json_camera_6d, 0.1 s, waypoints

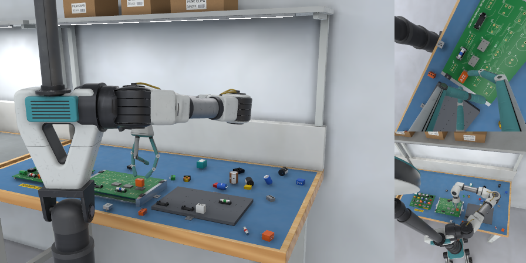R -217 161 1449, -8 100 2, 42 1 91, 61, tips 0 53 154, 25 14 200, -25 15 200. Base. Camera 599, -2 -97 -25
{"arm": {"position": [-0.217, 0.161, 1.449], "rotation": [-0.905, -0.084, 0.417, 0.417, 0.014, 0.909], "gripper": 0.061, "thumb": [0.000, 0.053, 0.154], "index": [0.025, 0.014, 0.200], "middle": [-0.025, 0.015, 0.200]}, "base": [0.000, 0.000, 0.000]}

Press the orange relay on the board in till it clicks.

{"arm": {"position": [-0.218, 0.163, 1.450], "rotation": [-0.905, -0.084, 0.418, 0.426, -0.218, 0.878], "gripper": 0.062, "thumb": [0.000, 0.053, 0.154], "index": [0.026, 0.014, 0.200], "middle": [-0.026, 0.014, 0.199]}, "base": [0.000, 0.000, 0.000]}
